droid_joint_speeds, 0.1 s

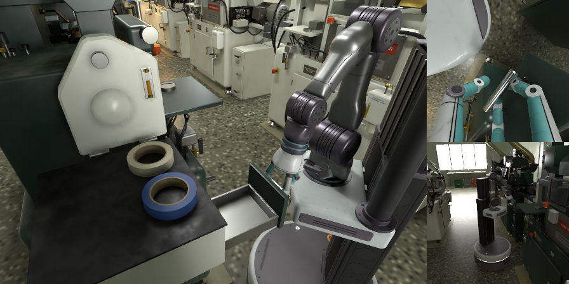R joints -57 -9 144 34 8, 175 183 809, 10 16 -98, 64 75 18, 18, tips 0 -22 122, 11 7 120, -10 6 119. Torso joints 421. Camera 148 678 1287, 32 -76 -57, -93 -38 -2

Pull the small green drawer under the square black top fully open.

[0.01, 0.00, 0.00, -0.01, -0.01, 0.64, 0.000, 0.000, 0.000, 0.020, 0.010, 0.005, -0.018, 0.009, 0.014, 0.001]
